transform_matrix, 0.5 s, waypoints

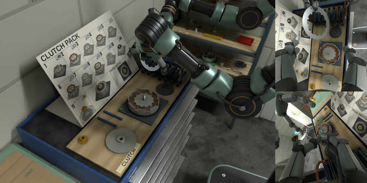R 594 24 194, 0 87 -49, 73 -34 -59, 0, tips 0 -7 144, 12 6 146, -12 6 146. L 572 160 206, 21 -49 -84, -95 9 -29, 119, tips 0 69 146, 12 -68 147, -12 -68 147. Base. Camera 302 886 757, 29 -69 -67, -92 -40 1
right matrix: 0.681 0.733 0.003 0.594 0.360 -0.338 0.870 0.024 0.638 -0.591 -0.494 0.194; gripper: 0.000; thumb: 0.000 -0.007 0.144; index: 0.012 0.006 0.146; middle: -0.012 0.006 0.146
left matrix: -0.216 -0.953 0.213 0.572 -0.866 0.086 -0.493 0.160 0.451 -0.291 -0.844 0.206; gripper: 0.119; thumb: 0.000 0.069 0.146; index: 0.012 -0.068 0.147; middle: -0.012 -0.068 0.147
base: 0.000 0.000 0.000

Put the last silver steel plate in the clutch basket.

right matrix: 0.943 0.304 -0.135 0.597 0.273 -0.475 0.837 0.051 0.191 -0.826 -0.531 0.194; thumb: 0.000 0.011 0.135; index: 0.012 -0.009 0.138; middle: -0.012 -0.008 0.139
left matrix: -0.215 -0.952 0.217 0.576 -0.865 0.083 -0.495 0.134 0.453 -0.294 -0.842 0.206; gripper: 0.120; thumb: 0.000 0.070 0.146
